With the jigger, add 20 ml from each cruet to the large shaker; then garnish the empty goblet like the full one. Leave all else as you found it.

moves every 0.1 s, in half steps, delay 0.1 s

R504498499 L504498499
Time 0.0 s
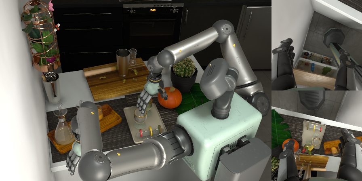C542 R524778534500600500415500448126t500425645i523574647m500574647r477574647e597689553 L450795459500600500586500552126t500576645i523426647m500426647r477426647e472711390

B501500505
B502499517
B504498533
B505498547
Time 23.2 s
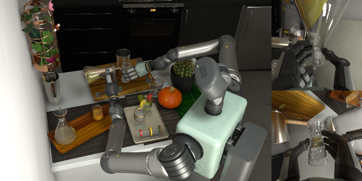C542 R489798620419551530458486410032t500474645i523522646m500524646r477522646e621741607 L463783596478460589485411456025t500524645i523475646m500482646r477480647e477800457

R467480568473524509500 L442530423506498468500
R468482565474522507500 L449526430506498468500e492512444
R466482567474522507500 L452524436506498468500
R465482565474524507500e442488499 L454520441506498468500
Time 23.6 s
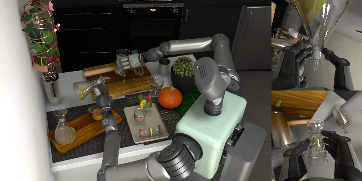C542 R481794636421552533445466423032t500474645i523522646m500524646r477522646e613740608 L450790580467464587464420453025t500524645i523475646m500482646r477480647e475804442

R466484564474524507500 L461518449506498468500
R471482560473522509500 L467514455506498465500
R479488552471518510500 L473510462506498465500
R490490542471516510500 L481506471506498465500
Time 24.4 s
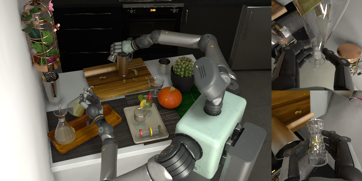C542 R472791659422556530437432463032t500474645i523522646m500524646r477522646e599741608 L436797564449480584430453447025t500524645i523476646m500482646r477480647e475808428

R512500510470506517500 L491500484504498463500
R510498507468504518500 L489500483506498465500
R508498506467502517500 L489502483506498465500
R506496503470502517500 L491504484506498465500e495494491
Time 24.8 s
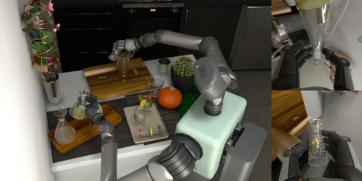C542 R475792662417552520445418483032t500474645i523522646m500524646r477522646e601746608 L434798561444492583421476444025t500524645i523476646m500482646r477480647e476809425

R506496503470502517500 L492510486504498469500
R507494502468500518500 L493520487502498476500
R507492502469500520500 L498534491502500485500
R507492505469502520500e494522497 L499538493502500493500
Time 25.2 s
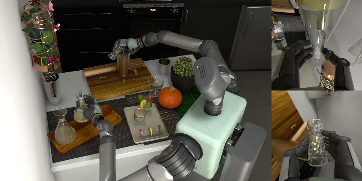C542 R475791663411544509456410505032t500474645i523522646m500524646r477522646e602751609 L432801559443503582418496443025t500524645i523476646m500482646r477480647e476808423

R507494505469500520500 L502538496500500497500
R506492503472500520500 L503526497
R506494503474500522500 L502518496
R507492502477500519500 L500510494
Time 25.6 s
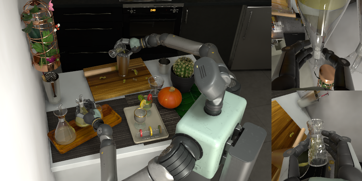C542 R476790665405531501470408526032t500474645i523522646m500524646r477522646e602756608 L432809559443505582418499443025t500524645i523476646m500482646r477480647e478811422

R507494502480500516500
R504492499485500514500 L502498496
R503496497491500508500
R502496496496500504500
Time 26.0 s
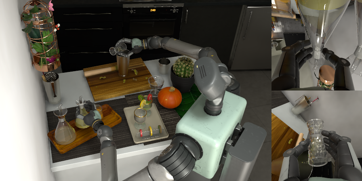C542 R477789666402519497481410540032t500474645i523522646m500524646r477522646e602762608 L432811558443505582418499443025t500524645i523476646m500482646r477480647e478811422

R502496496497500503500
hold
hold
hold
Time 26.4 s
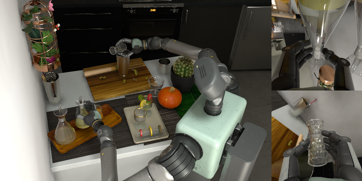C542 R477789666402517497483411543032t500474645i523522646m500524646r477522646e601763608 L432811558443505582418499443025t500524645i523476646m500482646r477480647e478811422

hold
hold
hold
hold
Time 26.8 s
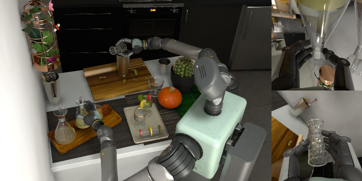C542 R477789666402517497483411543032t500474645i523522646m500524646r477522646e601763608 L432811558443505582418499443025t500524645i523476646m500482646r477480647e478811422

hold
hold
hold
hold
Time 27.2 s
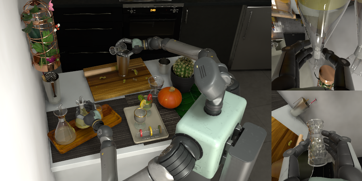C542 R477789666402517497483411542032t500474645i523522646m500524646r477522646e601763608 L432811558443505582418499443025t500524645i523476646m500482646r477480647e478811422

hold
hold
R498498489513500491500 L500506497
R492498483526500481500 L500516497
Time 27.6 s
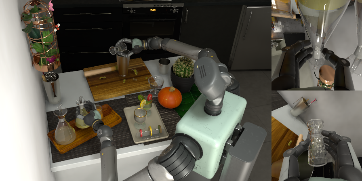C542 R477789666402517497483411542032t500474645i523522646m500524646r477522646e601763608 L432811558443505582418499443025t500524645i523476646m500482646r477480647e478811422

R490498480531500477500 L502520496
R491498478531500477500 L503518494
R494498481531500477500 L502516496
R495496486532500479500 L503516497
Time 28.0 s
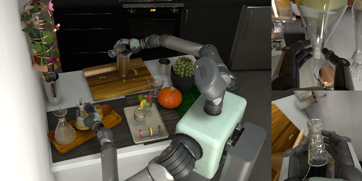C542 R475790663405532502470408524032t500474645i523522646m500524646r477522646e602756608 L432815558443505582418499443025t500524645i523476646m500482646r477480647e480812422

R495496486532498479500e486462502 L501514499
R496496484532498479500 L503512497t500488497i500508498m500507498r500505499
R498496480532498482500 Lt500496499i500503499m500502499r500502500
R503498473532494484500 Lt500501500i500499500m500499500r500499500
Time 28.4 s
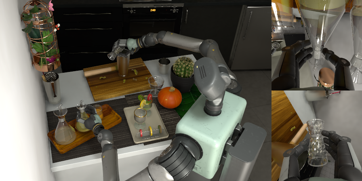C542 R474790661411545510455411501032t500474645i523522646m500524646r477522646e602748608 L432819559443504582418499443025t500524645i523476646m500482646r477480647e481814423

R509500465533490486500
R514502460533488489500 Li500499500m500499500r500499500
R518506451532486490500 L500498497t500501500i500499500m500499500r500499500
R521506448532484490500 Lt500503500i500497500m500497500r500497500
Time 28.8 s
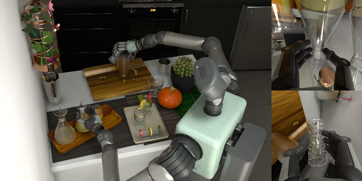C542 R475791655416551517446419477032t500474645i523522646m500524646r477522646e605745608 L432819558443504582418499443028t500526645i523474646m500480646r477478647e481814423

R521506446532482490500 Lt500507500i500493500m500492500r500490500
R521506446532482490500 Lt500510499i500490500m500488500r500486499
R521506446533482491500e523488498 Lt500511500i500489500m500486500r500486499
R521506446533482491500 Lt500507500i500493500r500492500
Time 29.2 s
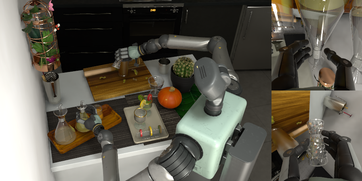C542 R480793644417553519445432452032t500474645i523522646m500524646r477522646e612744608 L432819559443504582418499443041t500532645i523468646m500473646r477470647e481814423

R522504444532482490500 Li500498500r500497500
R524506446530482491500 L503500492
R521506446530482491500 L518498472t500503500i500498500m500496500r500498500
R521508446532484490500 L532496449i500498500
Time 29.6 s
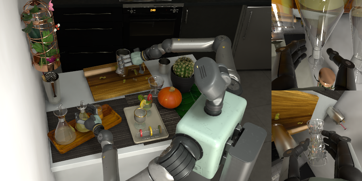C542 R484795633418554521449450430032t500474645i523522646m500524646r477522646e618742608 L432819558443504582418499443057t500538645i523462646m500464646r477462646e481814423

R521506446533484491500 L532492438
R522504444533482491500 L523492436m500499500
R521506446532482490500 L504492436
R521506448530482491500 L484492438
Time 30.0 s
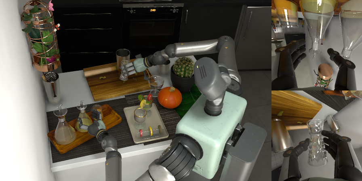C542 R489797622419554523456472414032t500474645i523522646m500524646r477522646e622743607 L438819547443505582418499443062t500540645i523461646m500461646r477461646e482813411

R517508454526484493500 L467492441e487468447
R514506462521488494500 L457488439e484462450
R510502472517492495500 L453486437e487462450
R509500481513494496500 L453490437501500499500e489464453
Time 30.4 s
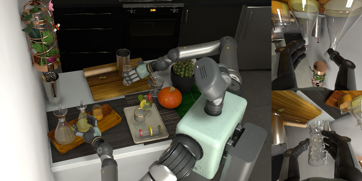C542 R492799613420554525466493406032t500474645i523522646m500524646r477522646e624743607 L432817534443505582418499443062t500541645i523461646m500461646r477461646e480807399

R506500486 L461490446
R505498493503498500500 L469490458
L477494469
L485496478
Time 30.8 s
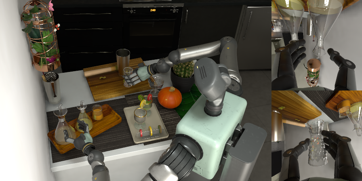C542 R493800610420554526469499405032t500474645i523522646m500524646r477522646e625743607 L423815523443504582418500443062t500541645i523461646m500461646r477461646e478800389

L492496486
L496498493
L499498496
hold
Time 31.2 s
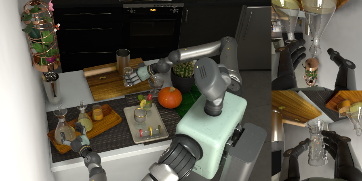C542 R493800610420554526469499405032t500474645i523522646m500524646r477522646e625744607 L421814520443505582418500443062t500541645i523461646m500461646r477461646e478798387

hold
hold
hold
hold
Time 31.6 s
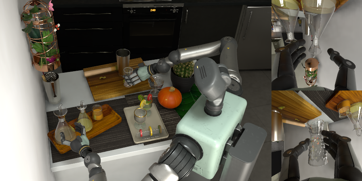C542 R493800610420554526469499405032t500474645i523522646m500524646r477522646e625744607 L420814519443505582418500443062t500541645i523461646m500461646r477461646e478798387

R503498500 L503500500
L504500502
hold
R503498497 L501498499
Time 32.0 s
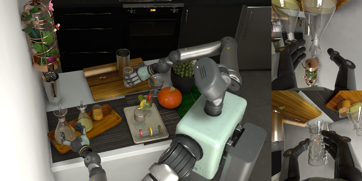C542 R493800610420554526469499405032t500474645i523522646m500524646r477522646e625744607 L421815520443504582418500443062t500541645i523461646m500461646r477461646e478798387

hold
L499498501
L489498518
L477498537
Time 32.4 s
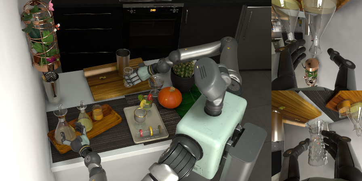C542 R493800610420554526469499405032t500474645i523522646m500524646r477522646e625744607 L420815520443505582418500443062t500541645i523461646m500461646r477461646e478798388

L473498547
L474498546
L476498539
L476498536
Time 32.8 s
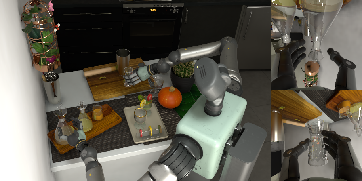C542 R493800610420554526469499405032t500474645i523522646m500524646r477522646e625744607 L415815529443504582418500443062t500541645i523461646m500461646r477461646e476802397

L479500530
L483498526
L488500519
L491498514
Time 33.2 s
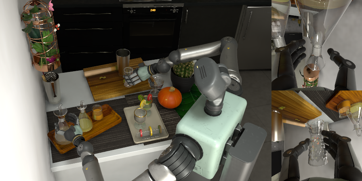C542 R493800610420554526469499405032t500474645i523522646m500524646r477522646e625744607 L410815537443504582418500443062t500541645i523461646m500461646r477461646e474803405

L495498507
L500498500
hold
Rt500516495m500492499 Lt500498500i500502500m500502500r500502500
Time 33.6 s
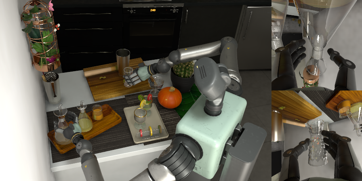C542 R493800610420554526469499405032t500474645i523522646m500524646r477522646e625744607 L408815539443504582418500443062t500541645i523461646m500461646r477461646e474804408

Lt500495500i500505500m500505500r500505500
hold
Lt500495500i500505500m500505500r500505500
Ri500493498m500490497 Lt500495500i500505500m500505500r500505500
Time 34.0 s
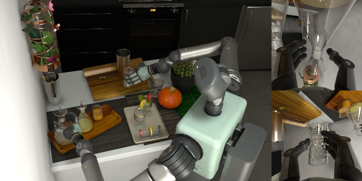C542 R494800610420554526469499405033t500475645i523521646m500525647r477522646e625744607 L408815539443504582418500443056t500538645i523464646m500464646r477464646e474804408

Lt500495500i500505500m500505500r500505500
Lt500495500i500505500m500505500r500505500
Lt500495500i500505500m500505500r500505500
Lt500495500i500505500m500505500r500505500
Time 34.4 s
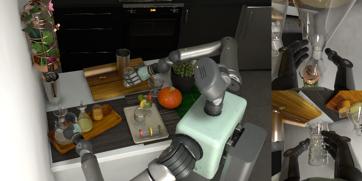C542 R493800610420554526469499405032t500475645i523521646m500525647r477522646e625744607 L408815539443504582418500443045t500533645i523469647m500469646r477470647e474804408

Lt500494500i500505500m500505500r500505500
Lt500494500i500505500m500505500r500505500
Lt500499500i500499500m500505500r500505500
Lm500504500r500505500
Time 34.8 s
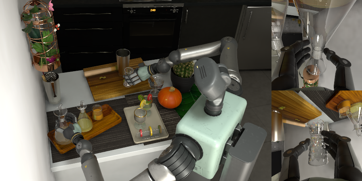C542 R493800610420554526469499405032t500475645i523521646m500525647r477522646e625744607 L408815539443504582418500443035t500528645i523473647m500475646r477475647e474804408

Lm500504500r500500499
Lm500505500r500499500
Lt500495498i500502499m500501499r500503499
Lt500485495i500507498m500505498r500508498
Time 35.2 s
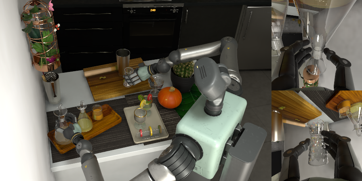C542 R494800610420554526469499405032t500475645i523521646m500525647r477522646e625744607 L408815539443505582418500443032t500529646i523472647m500479647r477476646e474804408

Lt500478492i500511497m500510497r500512497
L501494499t500483495i500509499m500509498r500509498
L503474497r500509498
L501450499501500501500i500508498
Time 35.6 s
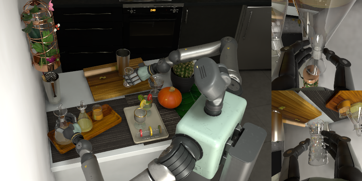C542 R493800610420554526469499405032t500475645i523521646m500525647r477522646e625744607 L408815539443505582418500443029t500526644i523474646m500479646r477478646e474804408

L503428500501500504500t500482494i500510497m500510497r500510497e482474498
L506422503497502508500t500479493i500511497m500511496r500512496
L511414509494504514500t500477492i500512497m500512496r500513496
L516408515492504521500
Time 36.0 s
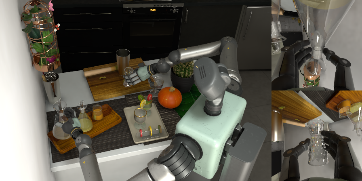C542 R493800610420554526469499405032t500475645i523521646m500525647r477522646e625744607 L409803540443504582418497443029t500526645i523474646m500479646r477478646e471799406

L520400519488506528500
L522398521486506532500
L523394522487508533500
L524398524486508532500
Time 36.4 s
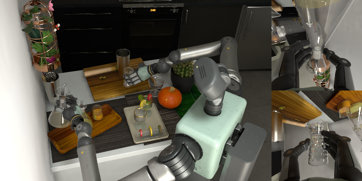C542 R493800610420554526469499405032t500475645i523521646m500525647r477522646e625744607 L412783544446500584418476448029t500526645i523474646m500479646r477478646e466792408

L529410525486506532500
L534426531486508532500
L539440540484508533500
L542452543484506533500e484472539
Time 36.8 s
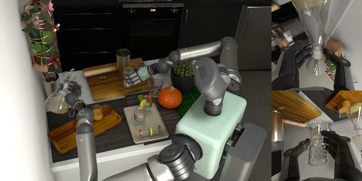C542 R493800610420554526469499405032t500475645i523521646m500525647r477522646e625744607 L419764550451497587424452456029t500526645i523474647m500479646r477478646e461784412

L549470547484508533500e487478542
L552484550486508535500e492488545
L558502558486508535500e496496552
L563514562486508535500
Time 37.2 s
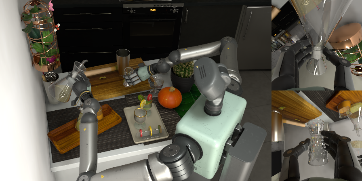C542 R493800610420554526469499405032t500475645i523521646m500525647r477522646e625744607 L428758561456496590437430466029t500525644i523473647m500479646r477478646e459780421

L565528565483508535500
L567532566483506535500
L567534566486506535500
L568536568486508535500t500479492i500514496m500513496
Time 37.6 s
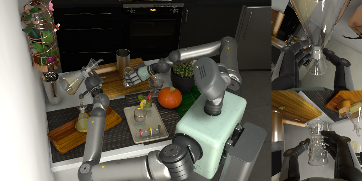C542 R493800610420554526469499405032t500475645i523521646m500525647r477522646e625744607 L442764576462497592455413478029t500525644i523473647m500479646r477478646e459780433

L567534566486508535500
Ri500494499m500489497 L567532564486506535500
L559530555486506529500
L549524545488506525500
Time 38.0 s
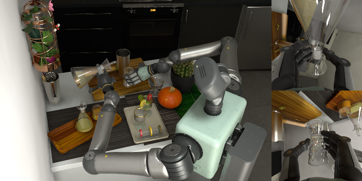C542 R494800611420554526469499405032t500475645i523521646m500525647r477522646e625744607 L456772592467498595477403490029t500525644i523472647m500479646r477478646e462781448

L534514531492504518500
L523508519494502514500
L512504508
L508500500498502507500
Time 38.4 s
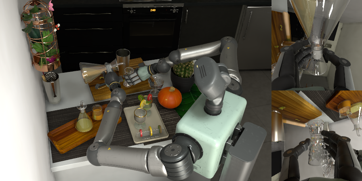C542 R494800611420554526469499405032t500475645i523521646m500525647r477522646e625743607 L464777600470500595489401497029t500525644i523472647m500479646r477478646e465780456

L506498497
hold
hold
hold
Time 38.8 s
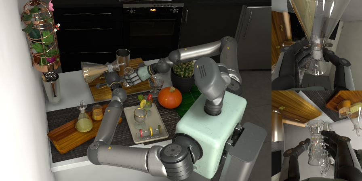C542 R493800610420554526469499405032t500475645i523521646m500525647r477522646e625743607 L465778601471500596491400498029t500525644i523472647m500479646r477478646e465780457

hold
L500494494
hold
hold
